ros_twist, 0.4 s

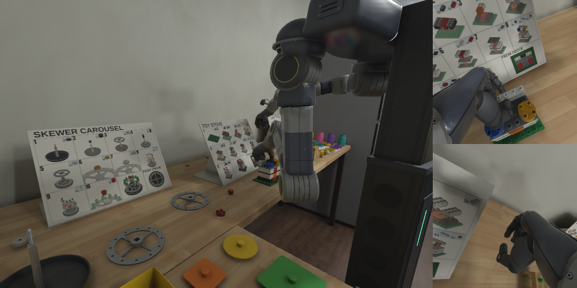R 637 -230 196, 0 0 -100, 100 0 0, 5, tips 18 32 107, 18 62 108, 7 44 74, -10 40 66, -21 39 60. L 389 -31 82, 10 -40 -91, -98 -20 -1, 4, tips 19 -32 107, 18 -58 108, 6 -45 63, -10 -43 56, -22 -42 51. Base. Camera -285 678 373, 83 -52 -21, -53 -85 2

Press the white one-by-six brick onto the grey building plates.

right_twist: {linear: {x: 0.000, y: 0.000, z: 0.000}, angular: {x: 0.00, y: 0.00, z: 0.00}}
right_gripper: {position: 0.006}
right_thumb: {thumb_x: 0.000, thumb_y: 0.000, thumb_z: 0.000}
right_index: {index_x: 0.000, index_y: 0.000, index_z: 0.000}
right_middle: {middle_x: 0.000, middle_y: 0.000, middle_z: 0.000}
right_ring: {ring_x: 0.000, ring_y: 0.000, ring_z: 0.000}
right_little: {little_x: 0.000, little_y: 0.000, little_z: 0.000}
left_twist: {linear: {x: -0.001, y: 0.000, z: -0.009}, angular: {x: 0.11, y: 0.10, z: 0.00}}
left_gripper: {position: 0.000}
left_thumb: {thumb_x: 0.000, thumb_y: 0.000, thumb_z: 0.000}
left_index: {index_x: 0.000, index_y: 0.000, index_z: 0.000}
left_middle: {middle_x: 0.000, middle_y: 0.000, middle_z: 0.000}
left_ring: {ring_x: 0.000, ring_y: 0.000, ring_z: 0.000}
left_little: {little_x: 0.000, little_y: 0.000, little_z: 0.000}
cmd_vel: {linear: {x: 0.000, y: 0.000}, angular: {z: 0.000}}
